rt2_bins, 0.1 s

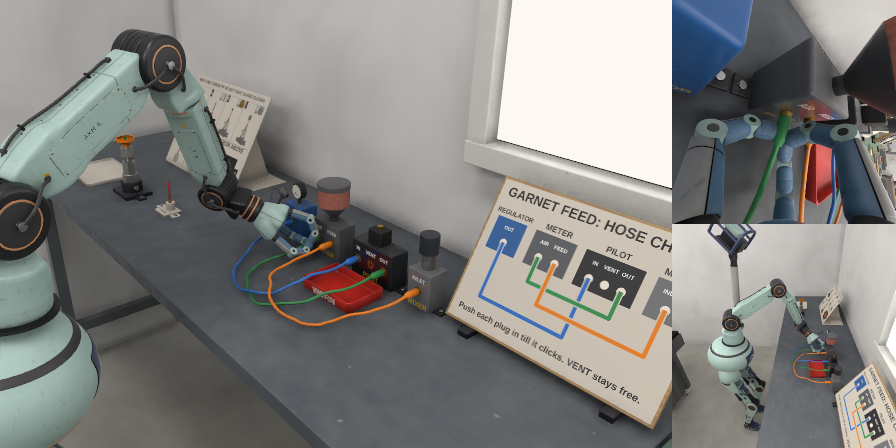R 605 76 882, 70 -47 -54, -24 -87 44, 6, tips 0 -16 132, 4 7 129, -7 5 129. Base. Camera -89 -1036 1533, 51 75 -42, 83 -56 0

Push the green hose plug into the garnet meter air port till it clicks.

0 127 128 127 127 129 128 251 128 127 129 129 129 130 127 129 130 128 128 128
